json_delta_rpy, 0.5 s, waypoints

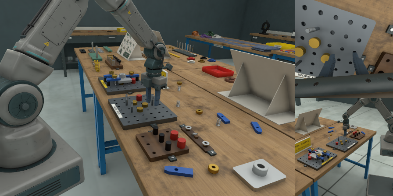R 580 9 85, 0 0 -100, -1 -100 0, 40. Base. Camera -43 -583 460, 65 65 -39, 72 -70 3

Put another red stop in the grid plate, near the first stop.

{"arm": {"position": {"x": -74.9, "y": -190.9, "z": -8.9}, "rotation": {"roll": -0.1, "pitch": 0.2, "yaw": -0.1}}}
